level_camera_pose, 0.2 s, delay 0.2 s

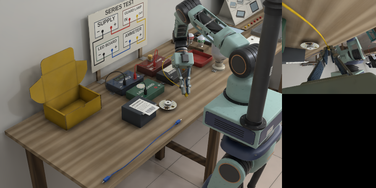R 216 1027 1629, 8 67 -74, 98 10 19, 11. Base. Camera 1090, 0 54 84, 100 0 0
R554757657508567426598510519011 B500500500

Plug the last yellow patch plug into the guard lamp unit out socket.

R545742666483574435592535515000
